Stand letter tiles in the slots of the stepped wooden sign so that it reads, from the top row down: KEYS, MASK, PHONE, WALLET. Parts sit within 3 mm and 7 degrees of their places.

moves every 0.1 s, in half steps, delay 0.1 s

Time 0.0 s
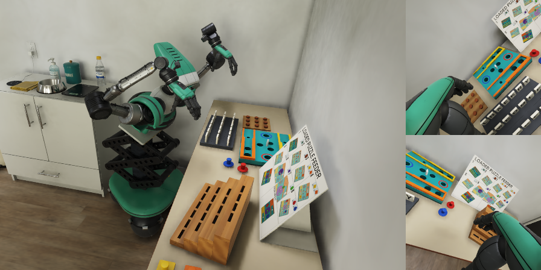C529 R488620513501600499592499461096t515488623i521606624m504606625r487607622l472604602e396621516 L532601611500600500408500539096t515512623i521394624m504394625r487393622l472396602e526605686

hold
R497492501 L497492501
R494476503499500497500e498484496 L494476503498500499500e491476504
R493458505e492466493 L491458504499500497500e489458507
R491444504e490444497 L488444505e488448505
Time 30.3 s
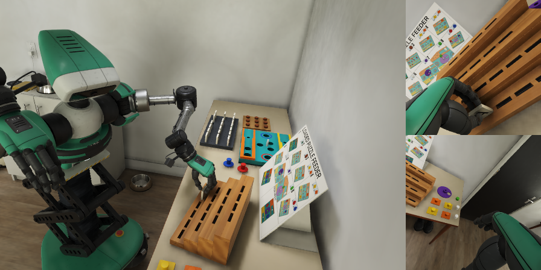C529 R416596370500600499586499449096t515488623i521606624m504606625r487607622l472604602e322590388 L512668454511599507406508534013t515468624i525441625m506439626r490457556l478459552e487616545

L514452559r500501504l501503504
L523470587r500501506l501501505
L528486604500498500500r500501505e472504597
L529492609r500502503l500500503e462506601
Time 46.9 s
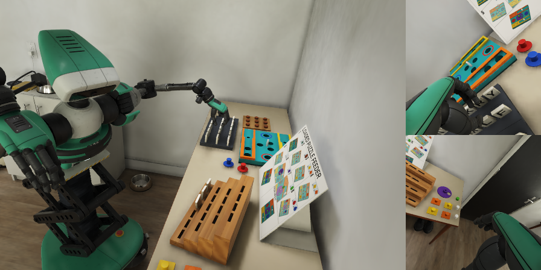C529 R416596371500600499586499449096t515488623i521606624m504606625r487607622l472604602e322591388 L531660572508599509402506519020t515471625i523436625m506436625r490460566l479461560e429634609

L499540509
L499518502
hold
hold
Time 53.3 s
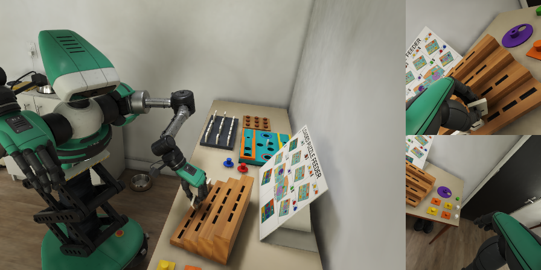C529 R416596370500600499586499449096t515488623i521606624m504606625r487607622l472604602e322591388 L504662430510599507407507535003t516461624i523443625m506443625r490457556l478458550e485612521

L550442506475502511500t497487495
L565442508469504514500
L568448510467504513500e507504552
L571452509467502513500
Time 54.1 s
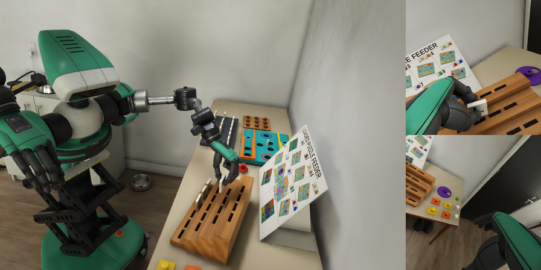C529 R416596370500600499586499449096t515488623i521606624m504606625r487607622l472604602e322591388 L530641431491594466407505537003t515462624i523444625m506443626r490457556l478458550e488617538

L568510507472502509500
L545532505482500508500e502526508
L522548501t498487496m500508496e499520509
L505538499497500501500
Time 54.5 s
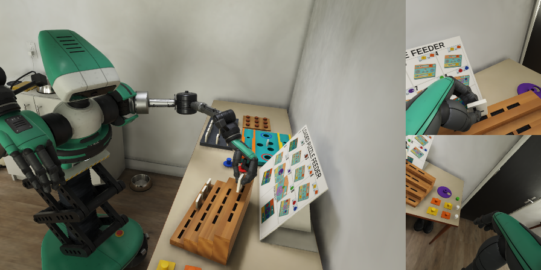C529 R416596370500600499586499449096t515488623i521606624m504606625r487607622l472604602e322591388 L542644432484586451407504537003t515462624i523444625m506443626r490457556l478458550e488622539

L500516500
Li500506498m499507496
hold
hold
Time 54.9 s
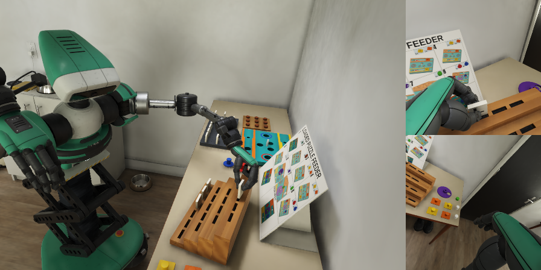C529 R416596370500600499586499449096t515488623i521606624m504606625r487607622l472604602e322591388 L542648432484585450407505537003t515462625i524444625m507443625r490457556l478458550e488623540

hold
L498500499503496502500
L497500498507494504500
L498498496509492505500
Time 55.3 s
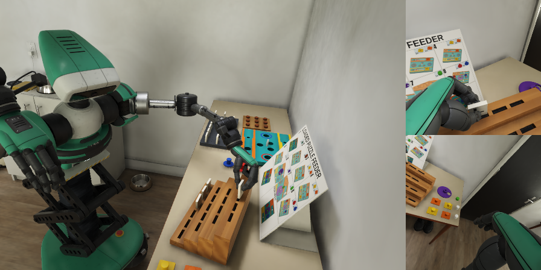C529 R416596370500600499586499449096t515488623i521606624m504606625r487607622l472604602e322591388 L542648432484586452407503535003t515462625i524445625m507443625r490457556l478458550e488622539

L498500496508492507500
L499500497506492506500
L499500497506494506500
L499500497505496503500
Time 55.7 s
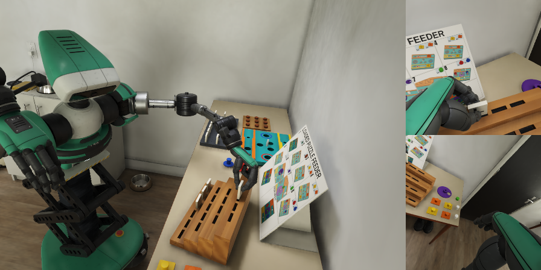C529 R416596370500600499586499449096t515488623i521606624m504606625r487607622l472604602e322591388 L542649431483588455405497530003t515462625i524445625m507443625r490457556l478458550e488621535

Lt500486495
hold
hold
L499502502499500502500
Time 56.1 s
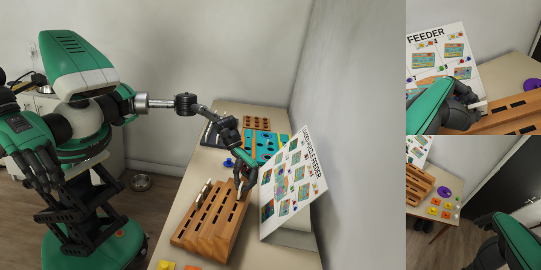C529 R416596370500600499586499449096t515488623i521606624m504606625r487607622l472604602e322591388 L542649431483588456404496529003t515462625i524445625m507443625r490457556l478458550e488620534

L500508500498500503500
L500510500
L500512500
L499512502
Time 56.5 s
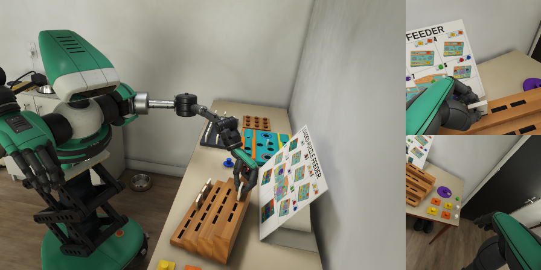C529 R416596370500600499586499449096t515488623i521606624m504606625r487607622l472604602e322591388 L542650431481588456404494529003t515462625i524444625m507443625r490457556l478458550e488622534

L499512502
L500508500
L500508500
hold
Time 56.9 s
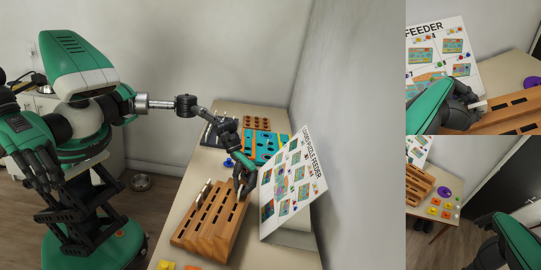C529 R416596370500600499586499449096t515488623i521606624m504606625r487607622l472604602e322591388 L542653431481588456404494529003t515462625i524444625m507443625r490457556l478458550e488623535

hold
hold
hold
Lt500490496i499504498m499506497
Lt500496499i500501499m500502499
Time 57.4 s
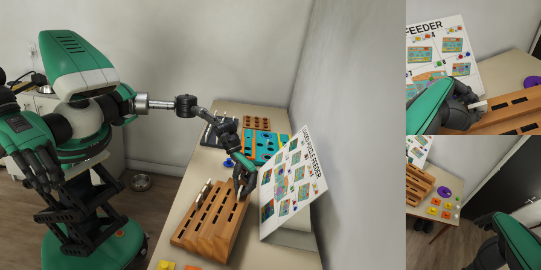C529 R416596370500600499586499449096t515488623i521606624m504606625r487607622l472604602e322591388 L541653431481588456404494529004t515462624i524444625m507443625r490457556l478458550e488623535

Lt500501500i500499500m500499500
Lt500501500i500499500m500499500
Lt500502500i500498500m500498500
Lt500502500i500498500m500498500
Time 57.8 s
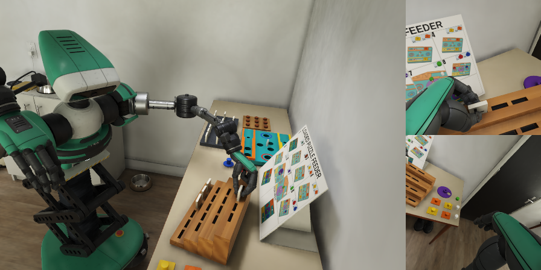C529 R416596370500600499586499449096t515488623i521606624m504606625r487607622l472604602e322591388 L541653431481588456404494529008t515465625i524443625m507441625r490457556l478458550e488623535

Lt500506500i500494500m500495500r500501501l500501501
Lt500506500m500495500r500501502l501503503
Lr500502506l500501504
Li500498501r500501504l500501503
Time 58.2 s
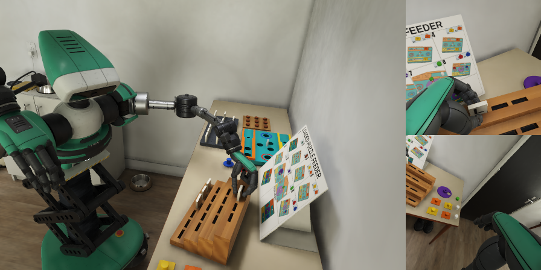C529 R416596370500600499586499449096t515488623i521606624m504606625r487607622l472604602e322591388 L541653431481588456404494529019t515470625i524437625m507436625r490458558l478460553e488623535

Lr500501507l501500505
L500494500r500501505l501501504
L500486500r500501503l501500504
L500476500r500500502l500500502
